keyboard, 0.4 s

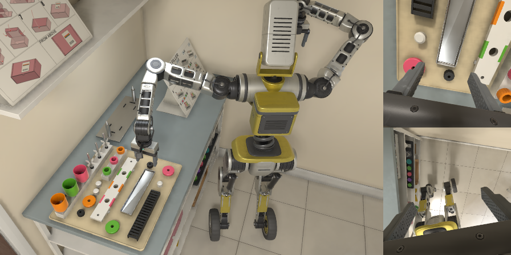R 527 835 1478, 0 100 0, 100 0 3, 110. L -180 1126 935, 0 100 1, -94 0 34, 74. Base. Camera 1250, 1 70 72, 100 -2 0

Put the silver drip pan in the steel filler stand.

L> a15 f31 s37
